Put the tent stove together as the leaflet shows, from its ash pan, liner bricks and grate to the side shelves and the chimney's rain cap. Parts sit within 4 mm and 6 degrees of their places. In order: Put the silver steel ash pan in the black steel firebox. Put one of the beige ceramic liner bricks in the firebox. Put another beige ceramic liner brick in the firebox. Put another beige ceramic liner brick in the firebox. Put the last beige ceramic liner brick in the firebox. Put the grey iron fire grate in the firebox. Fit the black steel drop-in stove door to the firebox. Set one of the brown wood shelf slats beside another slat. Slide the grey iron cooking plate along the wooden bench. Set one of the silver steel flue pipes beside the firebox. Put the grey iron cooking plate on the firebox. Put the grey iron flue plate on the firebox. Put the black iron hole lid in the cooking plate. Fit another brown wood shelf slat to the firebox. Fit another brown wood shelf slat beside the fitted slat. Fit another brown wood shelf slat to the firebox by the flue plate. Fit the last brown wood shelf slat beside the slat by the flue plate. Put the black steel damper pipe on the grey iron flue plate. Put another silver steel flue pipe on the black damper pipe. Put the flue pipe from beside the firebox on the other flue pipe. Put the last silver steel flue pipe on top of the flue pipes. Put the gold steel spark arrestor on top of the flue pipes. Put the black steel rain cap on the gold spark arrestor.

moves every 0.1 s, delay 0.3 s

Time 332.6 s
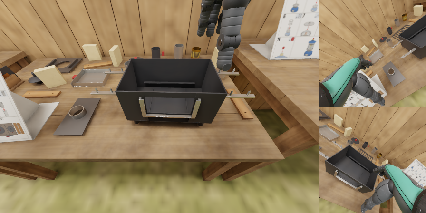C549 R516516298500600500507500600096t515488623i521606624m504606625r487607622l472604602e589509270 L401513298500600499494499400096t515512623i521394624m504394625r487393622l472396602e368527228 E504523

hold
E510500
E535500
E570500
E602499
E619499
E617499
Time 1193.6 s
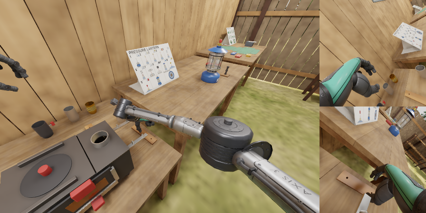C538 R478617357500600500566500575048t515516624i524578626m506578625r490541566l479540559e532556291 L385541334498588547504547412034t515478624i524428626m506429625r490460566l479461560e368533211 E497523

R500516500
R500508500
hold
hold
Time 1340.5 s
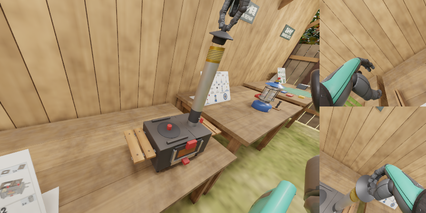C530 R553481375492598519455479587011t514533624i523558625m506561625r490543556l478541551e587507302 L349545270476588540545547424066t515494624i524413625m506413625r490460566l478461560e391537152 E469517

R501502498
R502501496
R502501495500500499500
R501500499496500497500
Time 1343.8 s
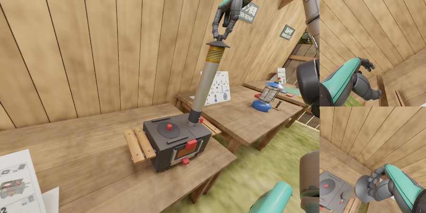C530 R552488376501600503454498589021t514528625i524563626m506565625r490543556l478541551e581504304 L349545270476588540545547424066t515494624i524413625m506413625r490460566l478461560e391537152 E469517

Rl501500502
Rr500501503
Rr500500502l500500502
Rl500500502
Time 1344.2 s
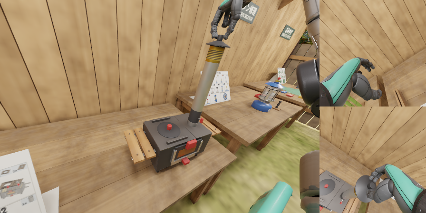C530 R552488376501600503454498589031t515524625i524569626m506570625r490541561l478539556e581504304 L349545270476588540545547424066t515494624i524413625m506413625r490460566l478461560e391537152 E469517

Rr500499501
Rr500499501
R500498500t500497500i500504500m500503500r500499501
R500495500t500491500i500509500m500509500
R500490499t500486500i500514500m500514500
R500484499t500484500i500516500m500516500
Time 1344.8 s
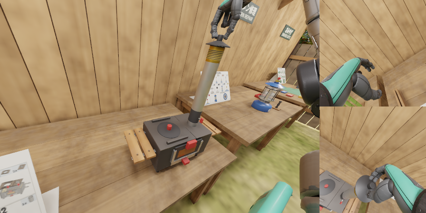C530 R552488376501600503454498589031t515523625i524569626m506570625r490541565l478539559e581504304 L349545270476588540545547424066t515494624i524413625m506413625r490460566l478461560e391537152 E469517

R500478499501501500500
R500473499504501500500
R501473496507502501500
R503483488507501501500e514500493
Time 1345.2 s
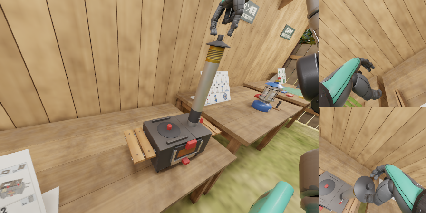C530 R552485376501600503454498589058t515510625i524584626m506584626r490540566l479539559e577501304 L349545270476588540545547424066t515494624i524413625m506413625r490460566l478461560e391537152 E469517

R506493478506501502500
R509499469506500504500
R510501461507500505500
R510501453508500505500
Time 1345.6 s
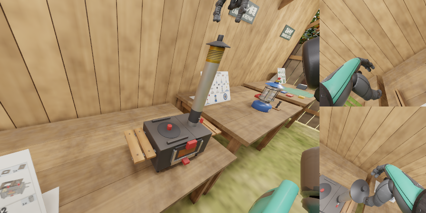C530 R552475374500600510456491589070t515504625i524589626m506589625r490540566l479539559e575496302 L349545270477588540545547424066t515494624i524413625m506413625r490460566l478461560e392537152 E469517

R510502447509499505500e532532493
R512504445509499506500e528533492
R513508448508500506500e525531490
R511510454507500505500e522526488
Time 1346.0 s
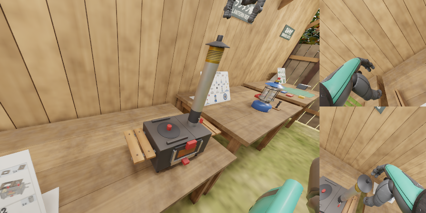C530 R555475360494598521457479588070t515504625i524589626m506589625r490540566l479539559e591507299 L349545270477588540545547424066t515494624i524413625m506413625r490460566l478461560e391537152 E469517

R509510461506499504500e518523489
R507509468504499504500e514519490
R505507477503500503500e509514493
R503503488
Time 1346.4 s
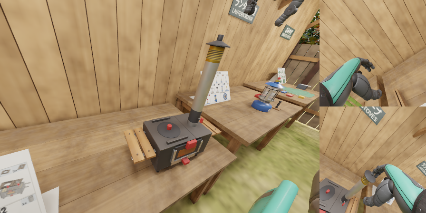C530 R559477339487593534459464584070t515504625i524589626m506589625r490540566l479539559e602520295 L349545270477588540545547424066t515494624i524413625m506413625r490460566l478461560e391537152 E469517

R501501496
hold
hold
R500500500
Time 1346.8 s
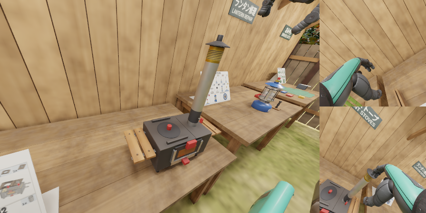C530 R562480330484591539461458582070t515504625i524589626m506589625r490540566l479539559e606526292 L349545270477588540545547424066t515494624i524413625m506413625r490460566l478461560e391537152 E469517

hold
hold
hold
hold
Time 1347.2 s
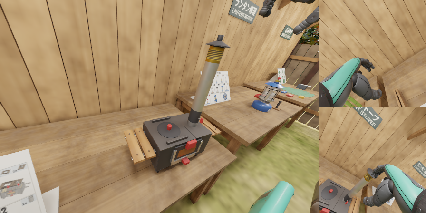C530 R562480330484591538461458582070t515504625i524589626m506589625r490540566l479539559e606526292 L349545270476588540545547424066t515494624i524413625m506413625r490460566l478461560e391537152 E469517

hold
hold
hold
hold
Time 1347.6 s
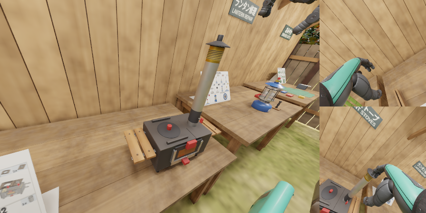C530 R562480330484591538461458582070t515504625i524589626m506589625r490540566l479539559e606526292 L349545270476588540545547424066t515494624i524413625m506413625r490460566l478461560e391537152 E469517

done
